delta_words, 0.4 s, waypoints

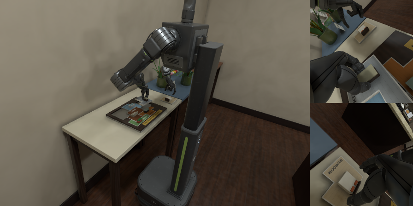R 179 624 1356, -17 98 0, 84 15 -52, 68, tips 12 -1 104, 20 79 105, 5 79 105, -8 34 55, -18 32 50. L -31 623 1203, -7 99 -13, -57 -15 -81, 19, tips 13 -22 104, 20 -54 105, 5 -54 105, -8 -35 47, -18 -35 43. Base. Camera 712, 4 48 88, 100 -8 0

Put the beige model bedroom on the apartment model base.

R right 6 down 11 away 5 tipnear 8 ccw 1 tipleft 1 close 1t500500500i500500500m500500500r500500500l500500499 L right 7 down 15 away 17 ccw 4 close 15t502482495i499510497m499509497r500500500l500500500 B500500500
